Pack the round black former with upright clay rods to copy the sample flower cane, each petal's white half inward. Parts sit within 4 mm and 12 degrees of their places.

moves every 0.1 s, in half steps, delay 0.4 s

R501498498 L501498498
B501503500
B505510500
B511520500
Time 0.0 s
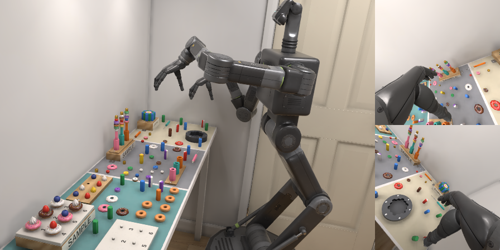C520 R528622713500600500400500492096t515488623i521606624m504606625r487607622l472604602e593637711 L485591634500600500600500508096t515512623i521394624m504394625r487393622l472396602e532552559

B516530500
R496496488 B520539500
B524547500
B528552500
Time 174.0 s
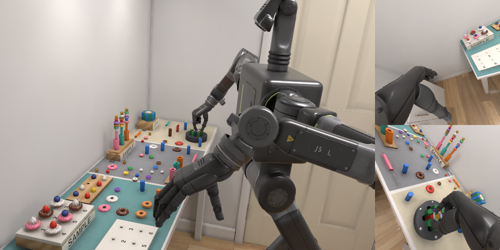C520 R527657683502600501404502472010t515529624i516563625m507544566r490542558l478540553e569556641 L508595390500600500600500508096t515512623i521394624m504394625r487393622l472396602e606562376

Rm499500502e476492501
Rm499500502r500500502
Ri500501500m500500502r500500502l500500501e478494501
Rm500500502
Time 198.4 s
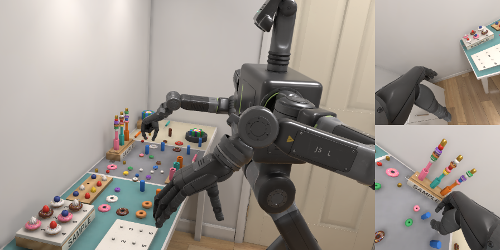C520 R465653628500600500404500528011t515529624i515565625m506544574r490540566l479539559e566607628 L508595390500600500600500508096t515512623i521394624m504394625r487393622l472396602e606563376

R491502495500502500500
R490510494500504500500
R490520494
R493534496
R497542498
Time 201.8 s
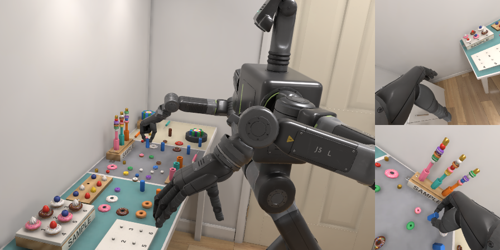C520 R463653627500600500405500530004t515533624i516560625m506544565r491541557l479540552e564608627 L508595390500600500600500508096t515512623i521394624m504394625r487393622l472396602e606563376

R578492595501518498500r500502499l500501500
R582500600501520498500
R581502601500520500500e555498482
R582500603500522500500
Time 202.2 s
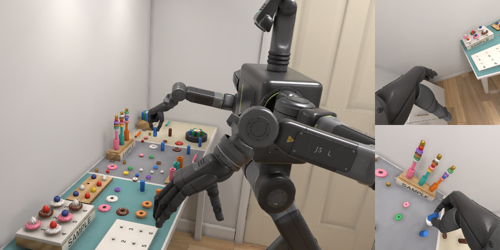C520 R473643638499600500407499537004t515533624i516560625m506545563r490542556l479541551e571604629 L508595390500600500600500508096t515512623i521394624m504394625r487393622l472396602e606563376

R582500603501520498500
R584500601501520498500
R582500600501520498500
R572506589501518498500
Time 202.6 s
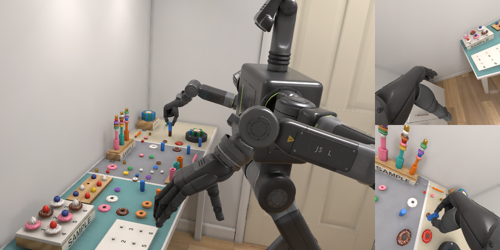C520 R490642659499600500413500550004t515533624i516560625m506545563r490543556l478542551e584605626 L508595390500600500600500508096t515512623i521394624m504394625r487393622l472396602e606563376

R560518574501516498500
R545522556501512498500
R527520536500508500500
R515514518
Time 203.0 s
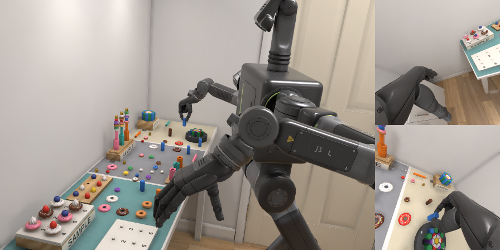C520 R508642681500600500422500562004t515533624i516560625m506545563r490543556l478542551e591604623 L508595390500600500600500508096t515512623i521394624m504394625r487393622l472396602e606562376

hold
R498500499503500499500
hold
hold
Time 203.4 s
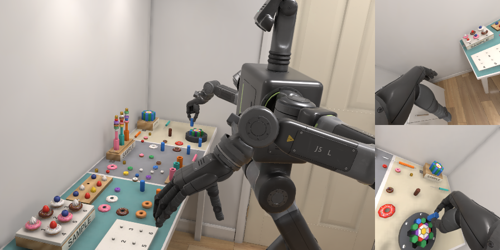C520 R517647691500600499427501568004t515533624i516560625m506545563r490543556l478542551e591604623 L508595390500600500600500508096t515512623i521394624m504394625r487393622l472396602e606562375

R497504501497500501500
R499512502496500500500
R497514501
R498516499
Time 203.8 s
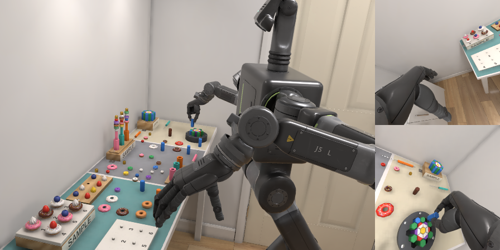C520 R517647692500600500427500568004t515533624i516560625m506545563r490543556l478542551e592604623 L508595390500600500600500508096t515512623i521394624m504394625r487393622l472396602e606562375

R499516497
R501516498
R501516498
R501518498
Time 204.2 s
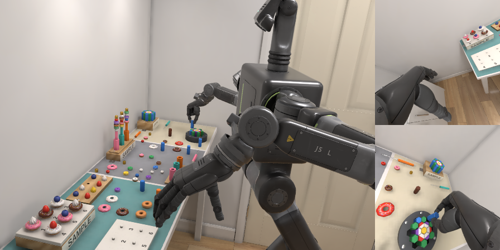C520 R517650692500600498427501568004t515533624i516560625m506545563r490543556l478542551e591604623 L508595390500600500600500508096t515512623i521394624m504394625r487393622l472396602e606562375

R499518497
R498516499
hold
hold
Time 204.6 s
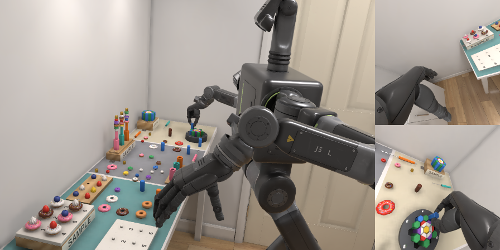C520 R518654692500600498427501568004t515533624i516560625m506545563r490543556l478542551e590606622 L508595390500600500600500508096t515512623i521394624m504394625r487393622l472396602e606562376

R498498499
hold
Rt501507498i501494498
Rt500502499i500498499
